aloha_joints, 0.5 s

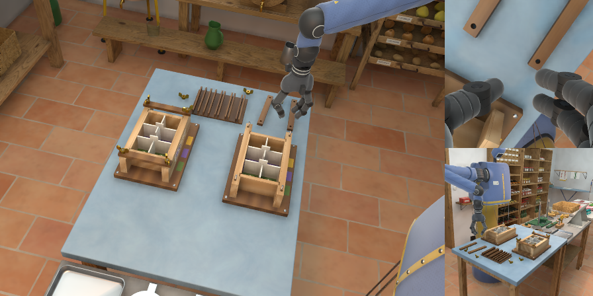R joints 115 69 -132 114 -70 1 -91, 610 -517 84, -1 1 -100, -73 -68 0, 32, tips 0 -28 177, 15 26 178, -15 27 178. Torso joints 774. Base. Camera 414 602 1108, 24 -62 -75, -89 -45 9
[2.008, 1.205, -2.303, 1.989, -1.222, 0.021, -1.589, 0.21, 0.000, -0.028, 0.177, 0.015, 0.026, 0.178, -0.015, 0.027, 0.178, 0.774, 0.000, 0.000, 0.000]

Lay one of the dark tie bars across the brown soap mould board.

[1.932, 1.297, -2.302, 1.816, -1.176, -0.002, -1.377, 0.21, 0.000, -0.028, 0.177, 0.015, 0.026, 0.178, -0.015, 0.027, 0.178, 0.777, 0.000, 0.000, 0.000]
